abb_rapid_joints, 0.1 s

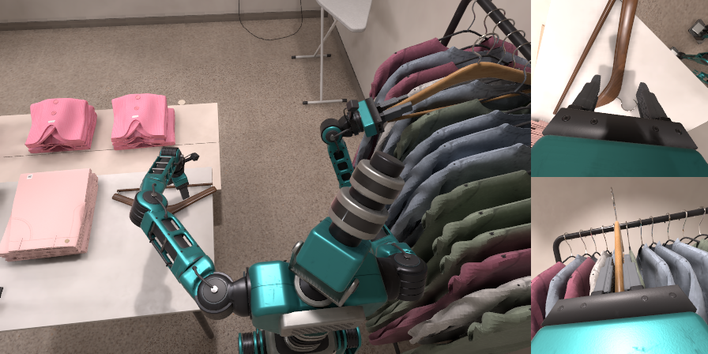R joints 56 1 -21 97 -102 -88 -156, 456 -307 617, 0 -90 43, -100 0 1, 18. L joints 92 38 -124 52 -67 65 -56, 571 379 120, 1 0 -100, -90 -43 -1, 65. Torso joints 258. Camera -187 156 1253, 57 -8 -82, -11 -99 2
T_ROB_R: MoveAbsJ [56.2,1.2,-20.9,96.9,-102.3,-87.8,-155.7], vmax, fine, tool0;
T_ROB_R: g_MoveTo 17.7;
T_ROB_L: MoveAbsJ [92.1,38.2,-124.4,52.3,-67.2,65.2,-55.7], vmax, fine, tool0;
T_ROB_L: g_MoveTo 64.6;
Set_torso [257.6];

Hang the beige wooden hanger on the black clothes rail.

T_ROB_R: MoveAbsJ [58.2,2.2,-17.2,97.2,-99.4,-86.1,-156.6], vmax, fine, tool0;
T_ROB_R: g_MoveTo 0.0;
